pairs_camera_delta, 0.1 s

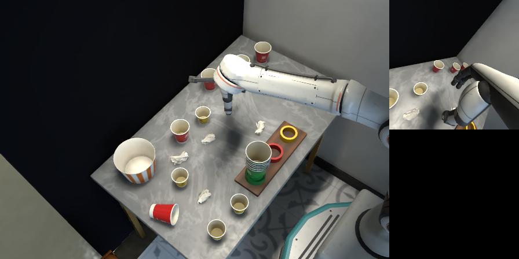R 121 -107 1235, 6 57 82, 20 -81 55, 83, tips 21 15 177, 34 119 178, 9 119 178, -14 57 94, -31 55 85. Base. Camera 1152, -7 -56 -82

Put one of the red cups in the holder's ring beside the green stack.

position x=-17 y=-35 z=+40 rotation rx=+0.7 ry=-1.1 rz=-0.6 thumb thumb_x=+0 thumb_y=+0 thumb_z=+0 index index_x=+0 index_y=+0 index_z=+0 middle middle_x=+0 middle_y=+0 middle_z=+0 ring ring_x=+0 ring_y=+0 ring_z=+0 little little_x=+0 little_y=+0 little_z=+0 | base forward=+0 left=+0 turn_left=+0.0
